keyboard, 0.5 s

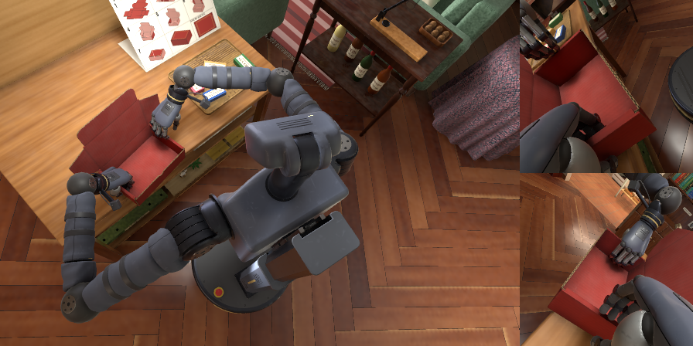R -159 1042 569, -2 100 -1, -59 -2 -81, 30, tips 15 24 125, 21 69 125, 4 69 125, -13 69 121, -28 72 109. L -304 1113 357, -8 99 -11, -57 -14 -81, 12, tips 14 -34 122, 21 -61 123, 4 -62 122, -12 -66 121, -28 -66 109. Base. Camera 1917, 15 91 38, 99 -16 0

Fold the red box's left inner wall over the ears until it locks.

R> z9 L> r41 s1 i4 l3 z11 thumb 0 7 1 index 0 -3 1 middle 0 -3 1 ring 0 -1 0 little 0 -4 0
